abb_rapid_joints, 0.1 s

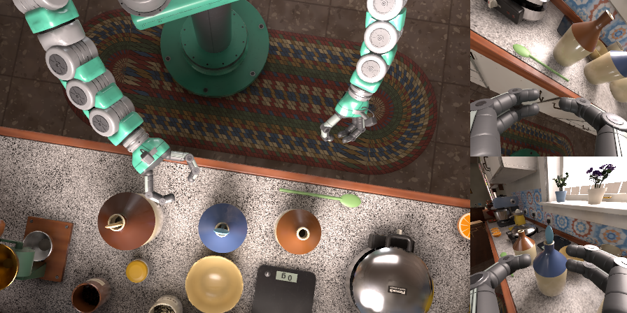R joints 13 3 18 29 85 9 -45, 724 -255 281, 89 41 -21, 42 -91 -1, 47, tips 0 -33 129, 12 31 131, -12 31 131. L joints 1 6 12 26 29 10 52, 709 163 127, 57 -46 -68, -14 -87 46, 26, tips 0 23 129, 12 -20 130, -12 -20 130. Camera 791 -151 1384, -10 3 -99, 31 95 0
T_ROB_R: MoveAbsJ [12.8,3.4,18.2,28.8,85.0,8.7,-44.7], vmax, fine, tool0;
T_ROB_R: g_MoveTo 46.9;
T_ROB_R: Set_thumb [0.0,-32.6,129.3];
T_ROB_R: Set_index [11.5,31.4,130.9];
T_ROB_R: Set_middle [-11.5,31.3,130.8];
T_ROB_L: MoveAbsJ [1.4,6.4,12.5,25.8,28.8,9.6,52.2], vmax, fine, tool0;
T_ROB_L: g_MoveTo 25.9;
T_ROB_L: Set_thumb [0.0,22.6,129.1];
T_ROB_L: Set_index [11.5,-20.3,130.2];
T_ROB_L: Set_middle [-11.5,-20.3,130.2];

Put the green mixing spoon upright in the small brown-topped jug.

T_ROB_R: g_MoveTo 47.0;
T_ROB_R: Set_thumb [0.0,-32.8,129.3];
T_ROB_R: Set_index [11.5,31.5,130.9];
T_ROB_R: Set_middle [-11.5,31.5,130.7];
T_ROB_L: MoveAbsJ [0.0,6.7,10.8,26.2,33.3,7.8,59.3], vmax, fine, tool0;
T_ROB_L: g_MoveTo 23.2;
T_ROB_L: Set_thumb [0.0,20.8,128.2];
T_ROB_L: Set_index [11.5,-17.4,129.3];
T_ROB_L: Set_middle [-11.5,-17.4,129.3];
